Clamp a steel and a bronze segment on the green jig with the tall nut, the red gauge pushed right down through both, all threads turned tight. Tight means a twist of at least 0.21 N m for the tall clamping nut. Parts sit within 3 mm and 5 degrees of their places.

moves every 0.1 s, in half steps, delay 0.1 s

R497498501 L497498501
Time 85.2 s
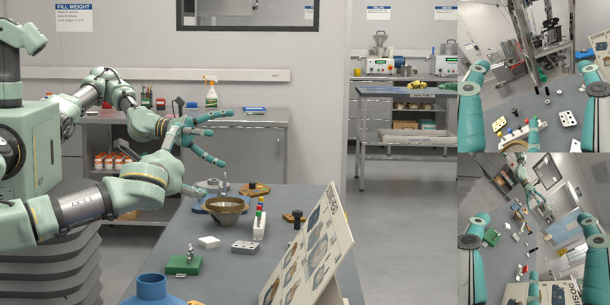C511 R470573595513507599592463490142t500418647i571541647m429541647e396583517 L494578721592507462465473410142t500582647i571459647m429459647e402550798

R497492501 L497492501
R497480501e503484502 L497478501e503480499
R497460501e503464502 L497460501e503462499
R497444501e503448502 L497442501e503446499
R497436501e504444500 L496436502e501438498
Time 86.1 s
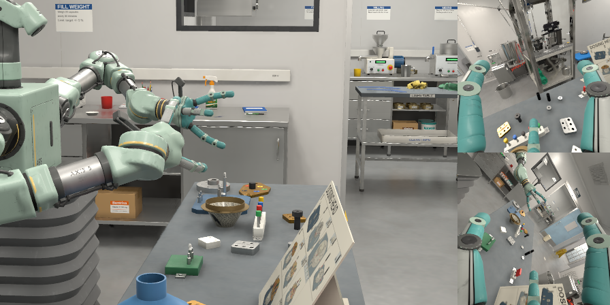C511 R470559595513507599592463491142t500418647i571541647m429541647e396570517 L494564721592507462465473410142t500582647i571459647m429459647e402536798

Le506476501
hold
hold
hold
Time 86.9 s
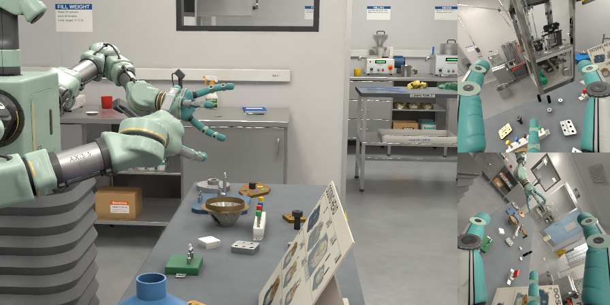C511 R470554595513507599592463490142t500418647i571541647m429541647e396564517 L494560721592507462465473410142t500582647i571459647m429459647e402531798

B521509495
B534513492
B541517491
B543517491
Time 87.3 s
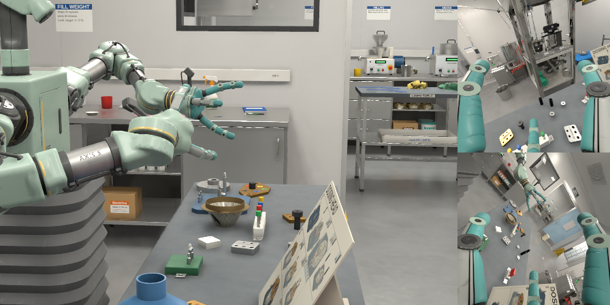C511 R477554597515507599592462489142t500418647i571541647m429541647e402565519 L503559722592507460463474411142t500582647i571459647m429459647e412531800

B537515492
B526510494
hold
hold
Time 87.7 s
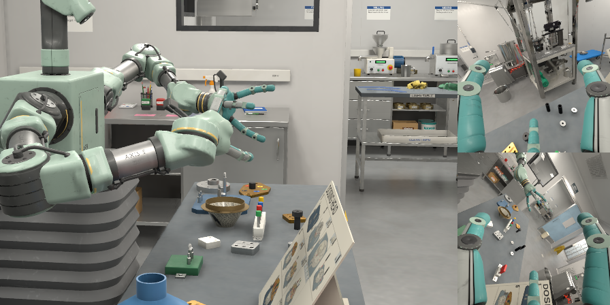C511 R494555600516507598592463487142t500418647i571541647m429541647e414564523 L522561725591508459462473412142t500582647i571459647m429459647e430531805

hold
hold
hold
hold
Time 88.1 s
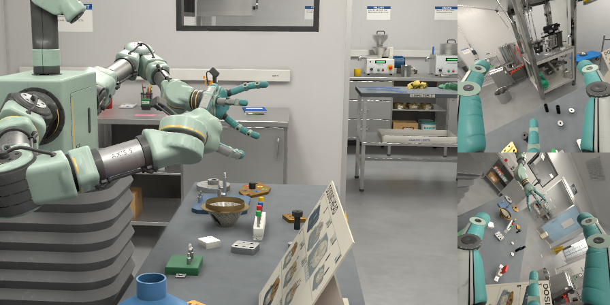C511 R489554599517507598592462487142t500418647i571541647m429541647e414564523 L517559723591507459462474412142t500582647i571459647m429459647e430531805

hold
hold
hold
hold
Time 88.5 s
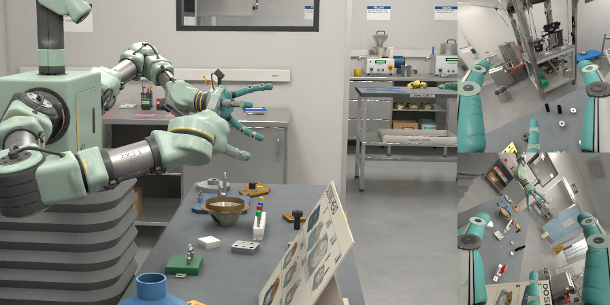C511 R492554599516507598592463487142t500418647i571541647m429541647e415564523 L520560724591507459462473412142t500582647i571459647m429459647e431531804

hold
L499500502497500501500t500499500i499500500m501500500
L496512511485502505500t500491500i492505500m508505500
L490526520471504513500t500488500i490506500m510506500
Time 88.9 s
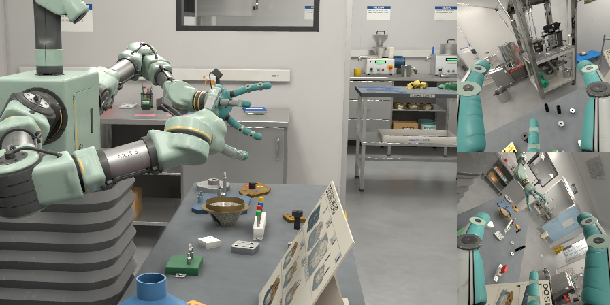C511 R491554599517507598592463487142t500418647i571541647m429541647e414564523 L519560724591507458462472412142t500581647i570459647m430459647e431531804

L484536530458504519500t500489500i490506500m510506500
L482542531452504523500t500492500i491505500m509505500
L481544528445506526500t500494500i490505500m510505500e431676515
L482548527439508529500t500495500i490505500m510505500e434660501
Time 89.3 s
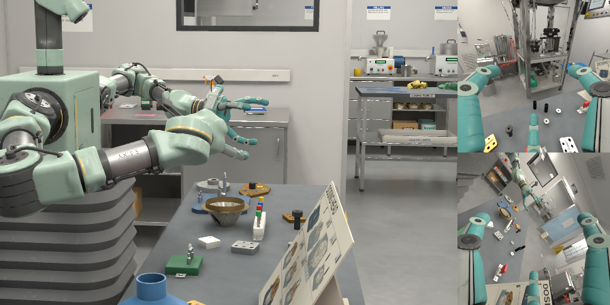C511 R491554599516507598592463487142t500418647i571541647m429541647e414564523 L517567728589506455465447423116t500566647i557467647m443467647e423547809

L484548528436508534500t500495500i491506500m509506500e439620494
L487548522435506536500t500493500i497502500m503502500e454576491
L489544514435504538500t500492500i496502500m504502500e468556491
L490542508436504541500t500497500i499500500m501500500e480544490
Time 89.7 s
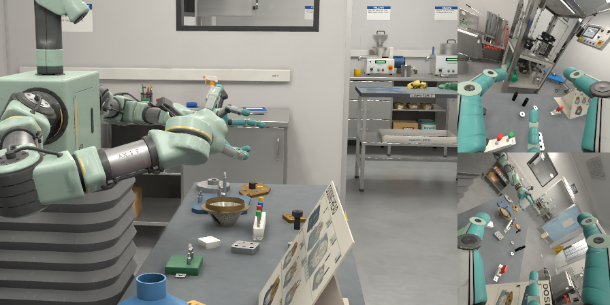C511 R491554599517507598592463487142t500418647i571541647m429541647e414564523 L515576732586505449477415453097t500559647i548472647m452472647e411571809

L493542503440504543500t500496500i488507499m512507499e488532493
L495540497440502546500t500501500i499501500m501501500e499522495
L496538491442500547500t500497500
L498536485443498550500
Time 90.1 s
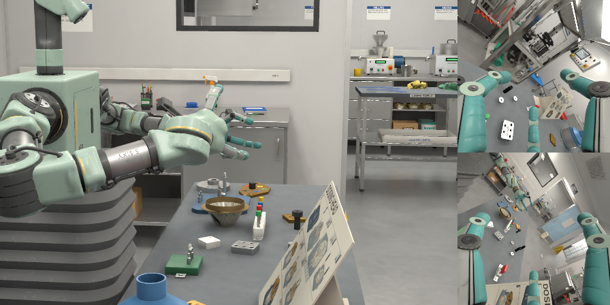C511 R491554599517507598592463487142t500418647i571541647m429541647e414564523 L514584732583508445502401490086t500556647i542475647m458475647e408578807

L500534477446496552500
L501532470450494557500
L500534465454490559500
L500536461457488561500
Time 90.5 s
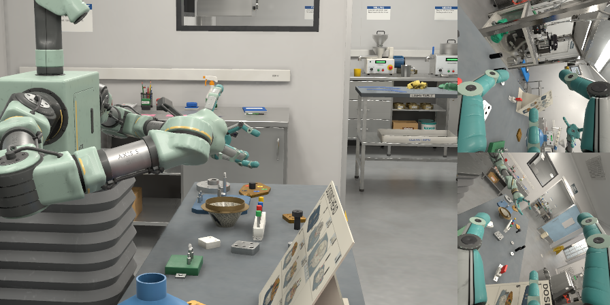C511 R491554599517507598592463487142t500418647i571541647m429541647e414565523 L514591728581516443534409523089t500553647i545474647m455474647e411581806

L499538455462484561500
L499536451467482564500e557544474
L498540448471478564500e567554461
L496542444475474566500e581560450
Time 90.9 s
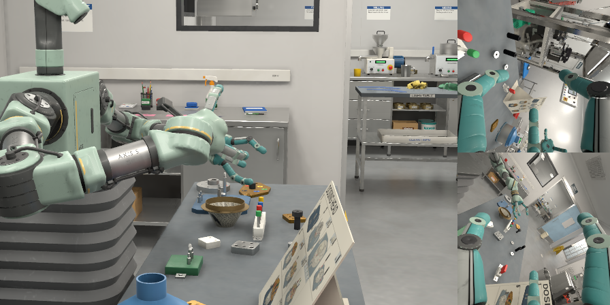C511 R491554599517507598592463487142t500418647i571541647m429541647e414564523 L515599720577533446561437548089t500553647i545474647m455474647e419586803

L495546441482470566500e593558441
L494548440488468567500e606552431
L491552441493466566500
L490556443499462564500
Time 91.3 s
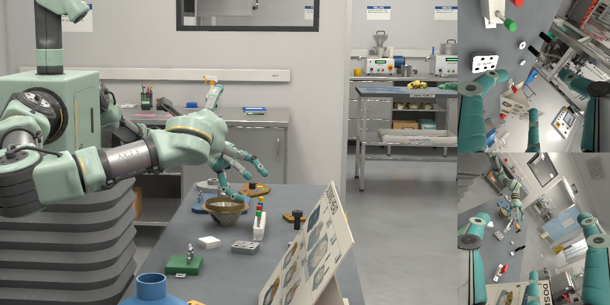C511 R491554599517507598592463487142t500418647i571541647m429541647e414564523 L514608709568557454569471566089t500553647i545474647m455474647e435596793

L487560443504458563500
L487562443510456562500
L485562447514456559500
L484562449518458555500
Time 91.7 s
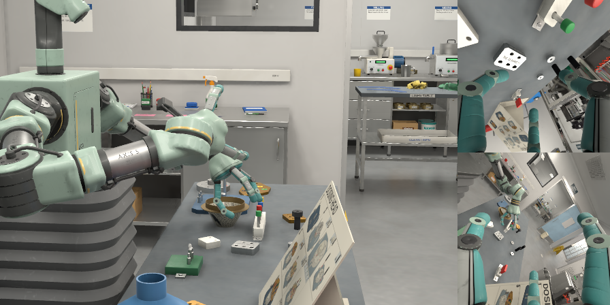C511 R491554599517507598592463487142t500418647i571541647m429541647e414564523 L511620699550582471557495582089t500553647i545474647m455474647e455600778

L484558456520462549500
L484550465519468539500
L488536477514476527500
hold
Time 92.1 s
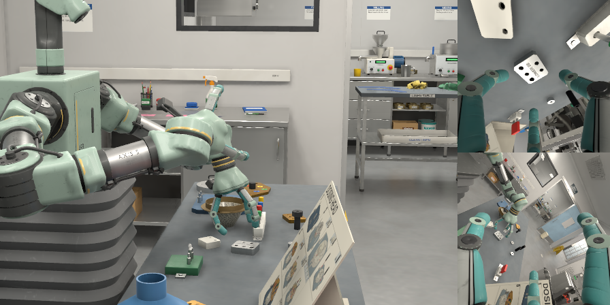C511 R491554599517507598592463487142t500418647i571541647m429541647e414564523 L508631692529595490537498593089t500553647i545474647m455474647e471597763

L497506498
hold
hold
hold
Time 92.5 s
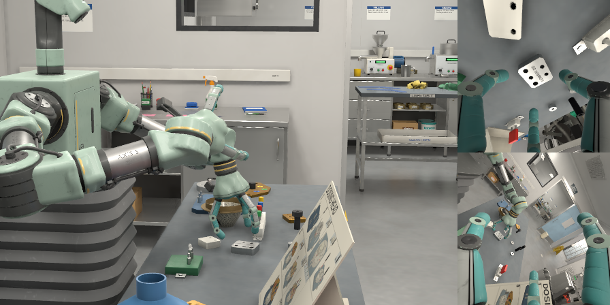C511 R491554599517507598592463487142t500418647i571541647m429541647e414564523 L508633691525597493534498594089t500553647i545474647m455474647e474595760

hold
hold
L496494502
L495494504
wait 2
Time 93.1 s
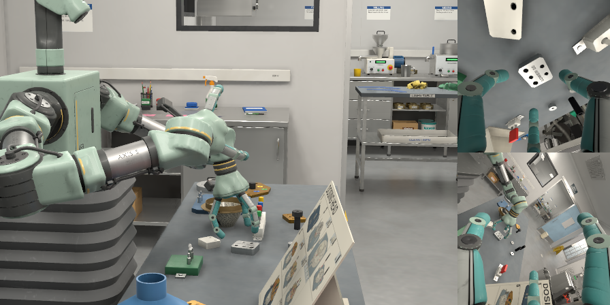C511 R491554599517507598592463487142t500418647i571541647m429541647e414564523 L508633691525596493534498594089t500553647i545474647m455474647e474595760

hold
L507512500505500515500
L513526498508500530500
L516536496511500541500e528494456
L514536496510500538500e524498456
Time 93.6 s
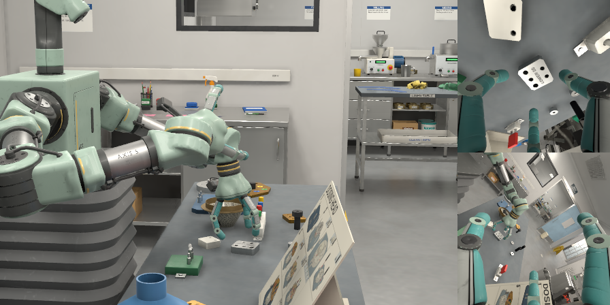C511 R491554599517507598592463487142t500418647i571541647m429541647e414564523 L509635691518598496534498594089t500553647i545474647m455474647e476594758

L507534500508500526500
L501530503t500498500i498501500m502501500
L496524502t500494499i493504499m507504499
L496520502498500499500t500498500i498501500m502501500
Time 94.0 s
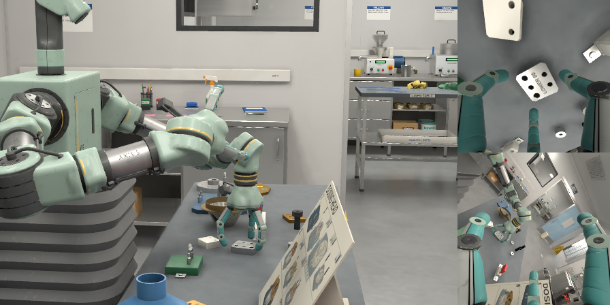C511 R491554599516507598592463487142t500418647i571541647m429541647e414564523 L510642690499600501535500594089t500553647i545474647m455474647e478594752

L499512502t500495500i496503500m504503500
L499510502t500495500i496503500m504503500
hold
Lt500495500i496502500m504502500
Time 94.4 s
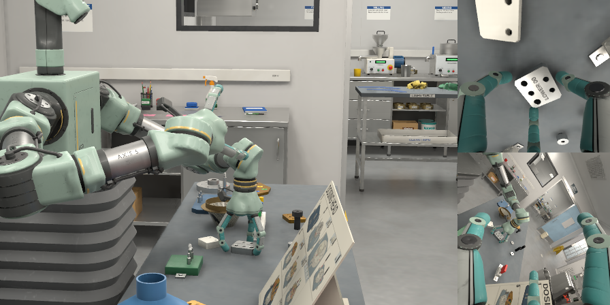C511 R491554599517507598592463487142t500418647i571541647m429541647e414564523 L510645690500600500535500594076t500546647i540477647m460477647e477597751

Lt500495500i496502500m504502500
Lt500501500i496502500m504502500
Lt500501500i496502500m504502500
Lt500494499i495503499m506503499
Lt500485497i484509495m516509495
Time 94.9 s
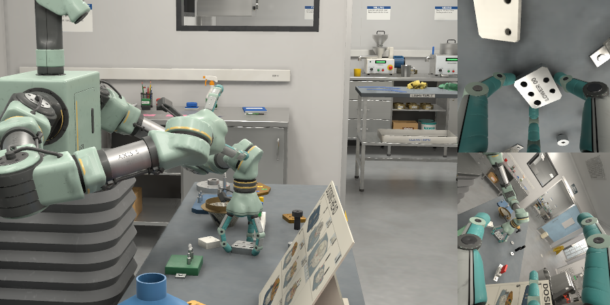C511 R491554599516507598592463487142t500418647i571541647m429541647e414564523 L510645690500600500535500594068t500545647i535480647m465480647e477597751

Lt500477494i474515490m526515490
Lt500476493i473516489m528516489
L498494503m527516489
L497478501499500497500
L494460499499496495500
L486438492495484488500
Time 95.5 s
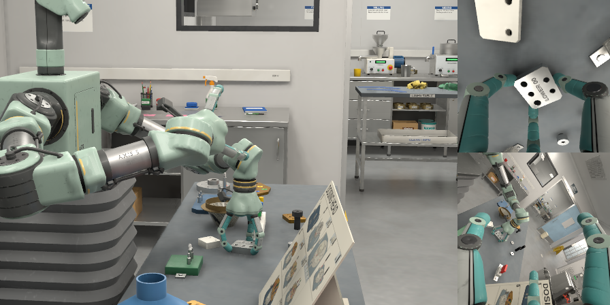C511 R491554599517507598592463487142t500418647i571541647m429541647e414564523 L510644690500600500534500594063t500542646i533480646m467480646e477597752

L476430486491468483500e512466514
L468428476487450478500e512468512
L459436471486438480500
L457446467484430488500
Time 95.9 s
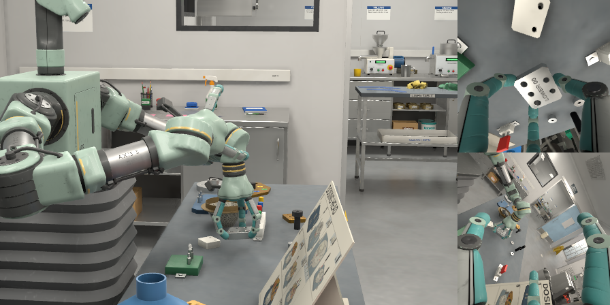C511 R491554599516507598592463487142t500418647i571541647m429541647e414564523 L506633687512599496513503599063t500542646i533480646m467480646e479591755

L454456464483428497500
L455464462485428502500
L453470461487428506500e527464470
L454476464487426511500m525517489
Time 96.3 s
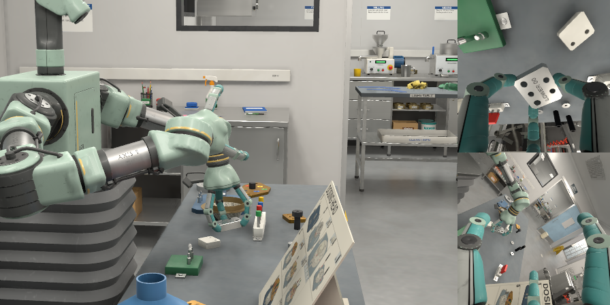C511 R491554599516507598592463487142t500418647i571541647m429541647e414564523 L499626680517598493470512595063t500542646i533480646m467480646e483583753

L452480463487426513500
L452484463490426513500
L452486460490428513500
L450492459493428512500e522472448
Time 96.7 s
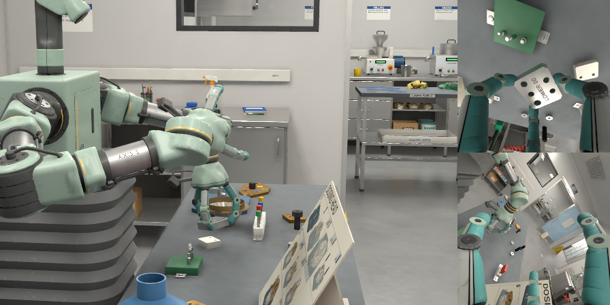C511 R491554599516507598592463487142t500418647i571541647m429541647e414564523 L490623673514599493430514570063t500542646i533480646m467480646e488576747

L448496458495428516500e519478444
L446502454500430519500
L448506455505434519500
L453512458506446517500
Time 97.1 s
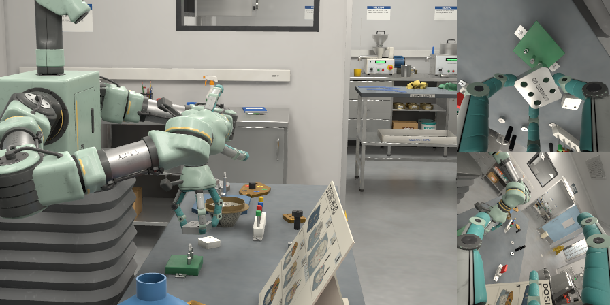C511 R491554599517507598592463487142t500418647i571541647m429541647e414564523 L481624664506600496406507533063t500542646i533480646m467480646e492571737

L459514467506460513500
L475510480502476508500
hold
hold
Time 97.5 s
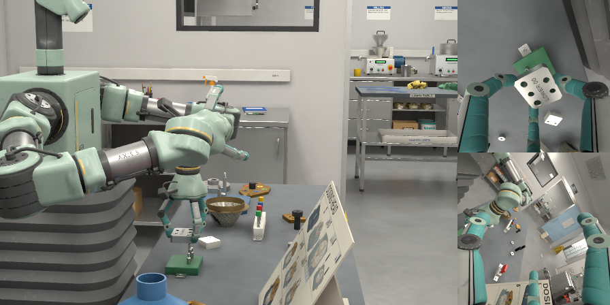C511 R491554599517507598592463487142t500418647i571541647m429541647e414564523 L475627658499600500400500510063t500542646i533480646m467480646e494568726

hold
hold
L497500501500502500500
L499504502i475517489
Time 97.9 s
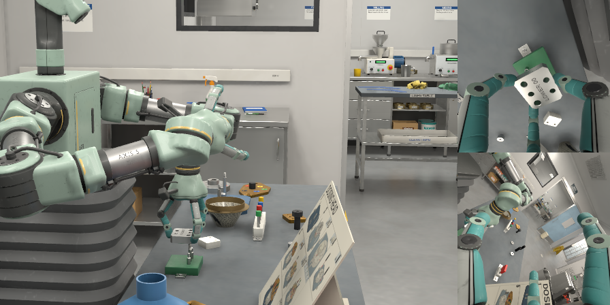C511 R491554599516507598592463487142t500418647i571541647m429541647e414564523 L475627659499600499400499509063t500542646i533480646m467480646e494569726

L499510502e496522500
L501512503
L498516503
L498518503
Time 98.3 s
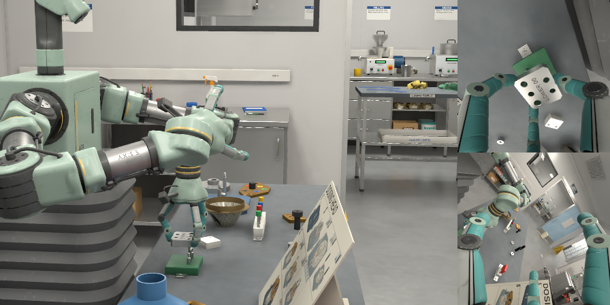C511 R491554599517507598592463487142t500418647i571541647m429541647e414564523 L475630658499600500400499510063t500542646i533481646m467480646e493572726

L496520502
L497522501
L497522501
L499522502
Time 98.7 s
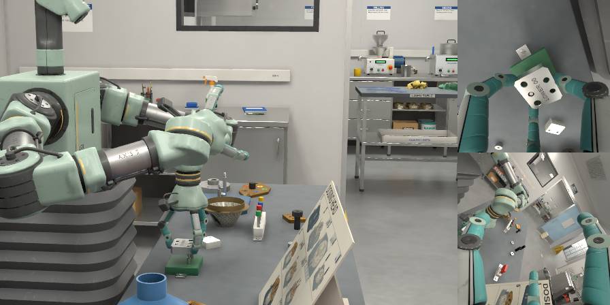C511 R491554599516507598592463487142t500418647i571541647m429541647e414564523 L475634659499600500401499510063t500542646i533481646m467480646e492576727

L499522502
L499520502
L497518501
L497516501
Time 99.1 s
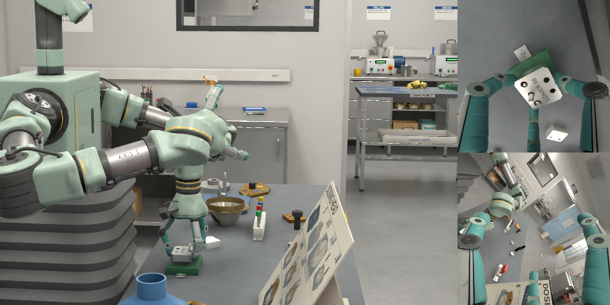C511 R491554599516507598592463487142t500418647i571541647m429541647e414564523 L475639659499600500401499510063t500542646i533481646m467481646e491579727

hold
L497502501
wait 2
Lt500488497i487509496m514509496
Lt500501500i500500501m501500500
Lt500501500i501499500m499499500
Lt500502500i502499500m498499500
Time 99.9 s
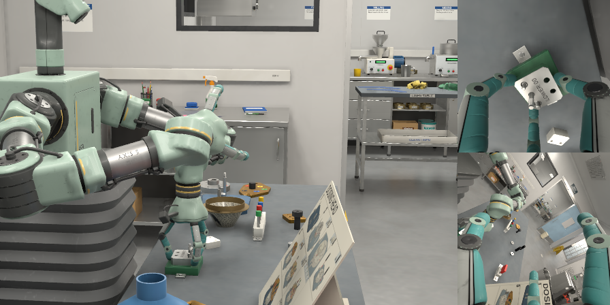C511 R491554599517507598592463487142t500418647i571541647m429541647e414564523 L475641658499600500401499510067t500544646i534480646m465479646e490581727

Lt500503500i503499500m498499500
L498498503t500506500i507497500m494497500
Lt500504500m493497500
Lt500501500m496498500
hold
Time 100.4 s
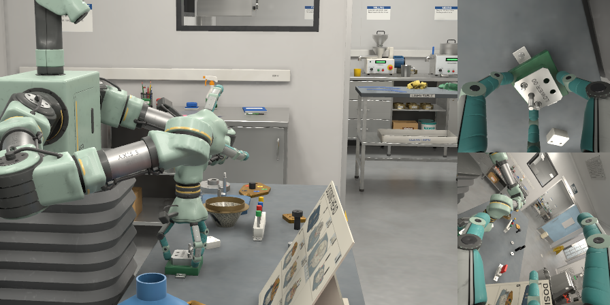C511 R491554599517507598592463487142t500418647i571541647m429541647e414564523 L475641658499600500401499510078t500549646i539477646m460477646e490582727

hold
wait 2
R495520501490500489500t500508500i493496500m507496500 L500476504i501500500e503490499
R492546498479500476500t500512500i490494500m510494500 L501454505
R486570496462498461500t500511500i491495500m509495500 L511428513495502492500
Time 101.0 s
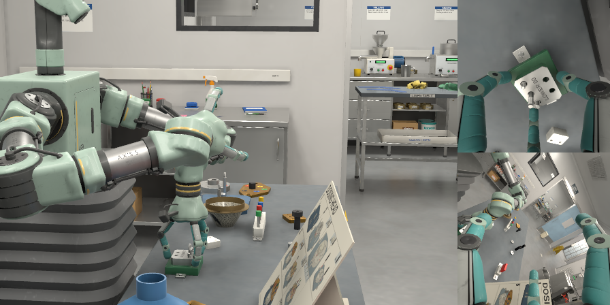C511 R491556599517509598591459488137t500423647i566538647m434538647e414564523 L475639659499600500400499510080t500549646i541476646m458476646e490581727

R481578496454494452500t500508499i491495499m509495499 L519420523492504486500
R480576498447490448500t500506500i491495500m509495500 L535416539487508478500e505448559
R481572500446484447500t500505500i491495500m509495500 L547422554486510473500
R484566500443478450500t500506500i490494500m510494500 L562430565489514475500
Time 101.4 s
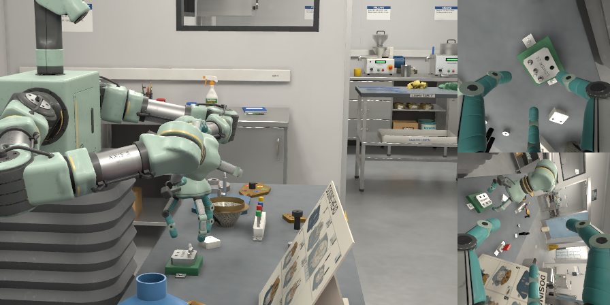C511 R488571597519531593575434507111t500435647i554531647m446531647e410563522 L480625663508599494401509513080t500549646i541476646m458476646e493571732

R486566501443470455500t500507500i496498500m504498500 L574438572494516478500
R487564499445464460500t500508500i496498500m504498500 L581448576502518480500e478482584
R487564499446460461500t500508500i497498500m503498500 L583456579505518480500
R486562501447458464500t500504500i488493499m512493499 L585466581507518483500
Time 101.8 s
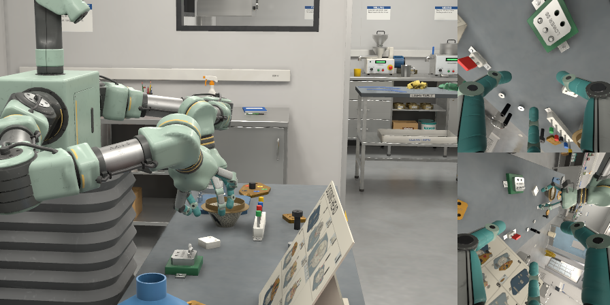C511 R486584597515556581549424543095t500444647i547528647m453528647e412563523 L494614676521597490405523522080t500549646i541476646m458476646e489565749

R486560501447456464500t500499500i499499500m501499500 L587472582508516486500
R485558502448454467500t500499500i498499500m502499500 L585484581509514489500
R486558501448452467500t500502500i504502500m496502500 L580494577509512489500e471522545
R487560502450448470500 L568504566509508489500
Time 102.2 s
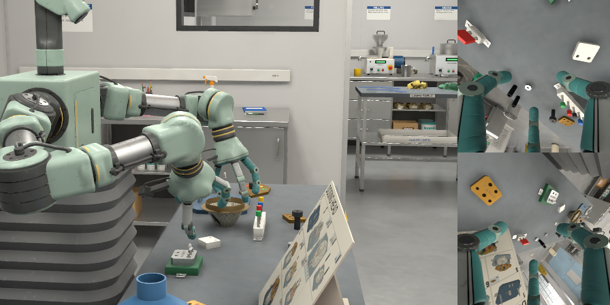C511 R483597596509577563515436576086t500445647i543525647m457525647e417563524 L510610690528596492410529533080t500549646i541476646m458476646e484565762

R487560502451446473500 L551510551507506492500
R487564502450444478500 L528508531503502495500
R487564502450444478500i501501500 L511504513
R487570502451442480500
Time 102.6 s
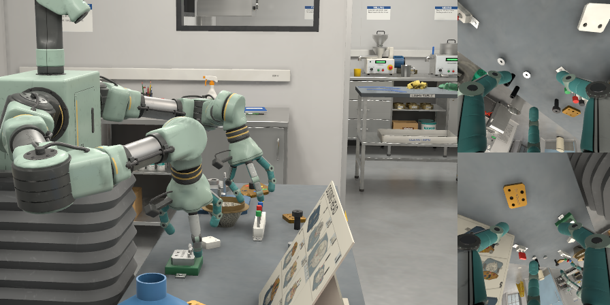C511 R481609595506592539478463590088t500448647i545526646m455526646e423563526 L519612698532595494413532537080t500549646i541476646m458476646e480569768

R487574502452442483500 L497498501501500498500
R487578502454444487500
R487578502455448490500
R489572503463456492500
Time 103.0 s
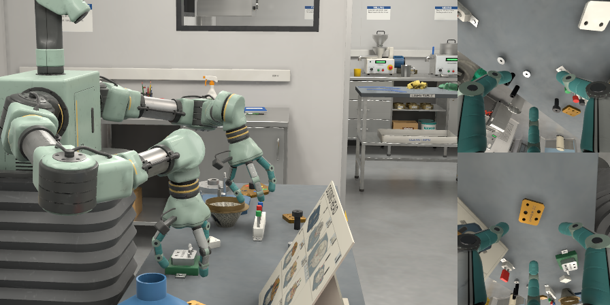C511 R479623595506599514444492582088t500448647i545526646m455526646e432565530 L519612699532594494413532537080t500549646i541476646m458476646e480569768

R492560502472466493500
R495538501484480495500
R495516501492492498500
hold
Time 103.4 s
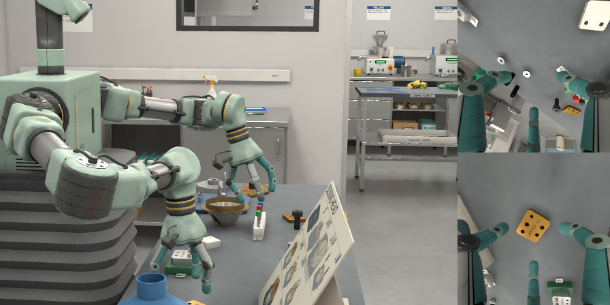C511 R478633594509600499429507570088t500448647i545526646m455526646e438568534 L519612699532594494413532537080t500549646i541476646m458476646e480569768

hold
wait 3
L498498499
R497496501 L497496498
hold
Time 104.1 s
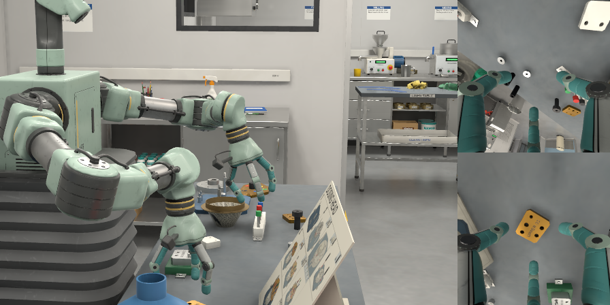C511 R478633594509600498429508570088t500448647i545526646m455526646e439568534 L519612698532594494413532537080t500549646i541476646m458476646e480569768

hold
hold
R500510500500500504500
R502524501501500510500
R502536501504500514500
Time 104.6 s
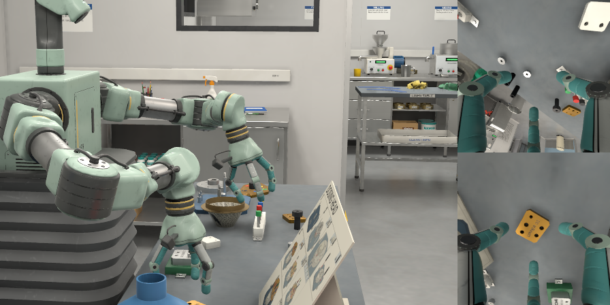C511 R478634594509600498429507570088t500448647i545526646m455526646e439568534 L519612698532594495413532537080t500549646i541476646m458476646e480569768

R502536501504500514500e513512510
R502534501
R499530502i499500500m501500500 L497498501
R497526501t500505500i494496500m506497500
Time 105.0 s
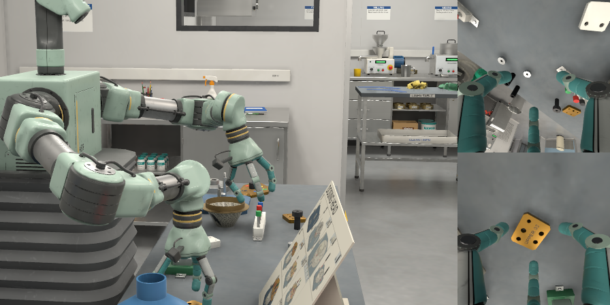C511 R479640594500600500428500570088t500448647i545526646m455526646e441571536 L519612698532594495413532537080t500549646i541476646m458476646e480569768

R497520501500500500500t500503500i497498500m503498500
R497514501t500505500i496497500m504497500
R499508502t500505500i496497500m504497500
R497504501t500505500m504498500
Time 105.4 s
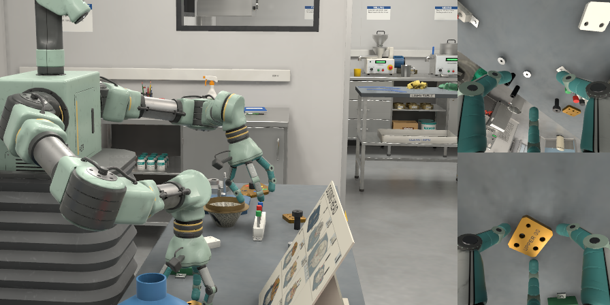C511 R479645594500600500428500570080t500451647i541524647m459524646e441573536 L519612698532594494413532537080t500549646i541476646m458476646e480569768

Rt500505500i496498500m504498500
R497498501t500505500i496498500m504498500
Rt500505500i496498500m504498500
Rt500500499i499500500m504498500
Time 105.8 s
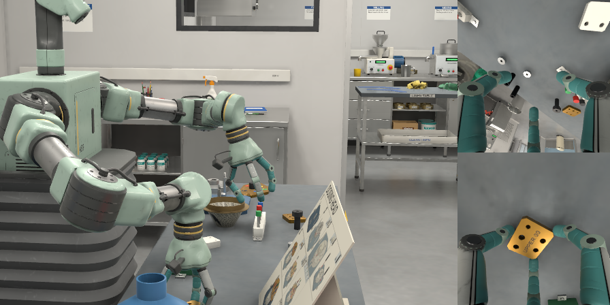C511 R479646594500600500428500570068t500458647i537521647m464521647e441574536 L519612698532594494413532537080t500549646i541476646m458476646e480569768

Rt500506499i493496499m507496499
Rt500513497i484491496m515491496
Rt500519496i478487493m521487493
Rt500518495
R497494501
R498480503
R499464506i480487493
R499448518499496497500
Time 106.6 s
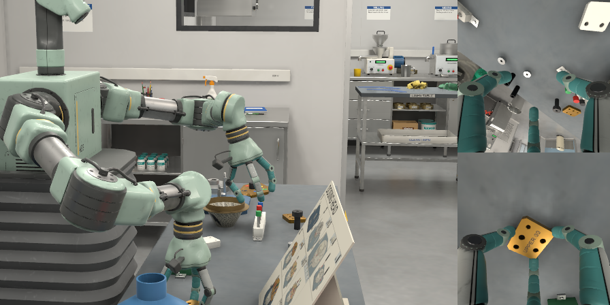C511 R479645595500600500428500570064t500459646i534521646m466520646e441574536 L519612698532594495413532537080t500549646i541476646m458476646e480569768

R495438532500492493500
R491434555500486493500
R489434573499480495500
R489440589500472500500
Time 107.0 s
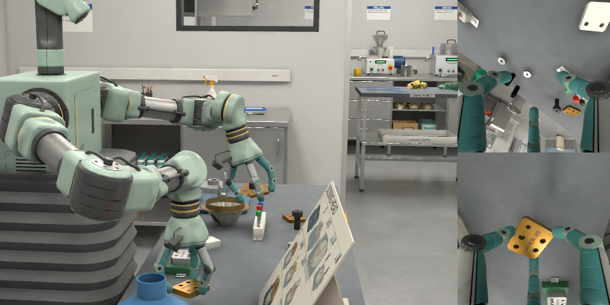C511 R478634601503600500424503565064t500459646i534521646m466520646e444570537 L519612698532594495413532537080t500549646i541476646m458476646e480569768

R488446598500468504500
R487456604499466506500
R485462607499464506500
R485472607499462502500i481486493m520487493
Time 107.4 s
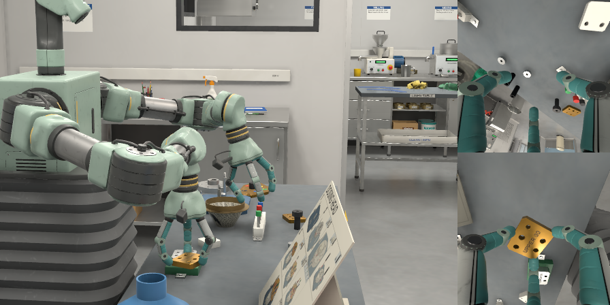C511 R476626618501600500413501549064t500459646i534521646m466520646e458566548 L519612698532594495413532537080t500549646i541476646m458476646e480569768

R484478609501462498500
R484486609503464495500
R483492611503466495500
R485502607501470498500
